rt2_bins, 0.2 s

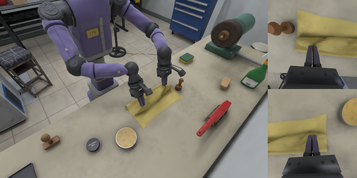R 471 -10 890, 47 0 -88, 0 -100 0, 1. L 447 174 888, 24 0 -97, 0 -100 0, 2. Camera 727 -277 1414, -51 42 -75, 63 77 1

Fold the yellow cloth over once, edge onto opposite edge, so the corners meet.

0 148 128 116 129 129 128 255 145 128 116 127 134 128 235
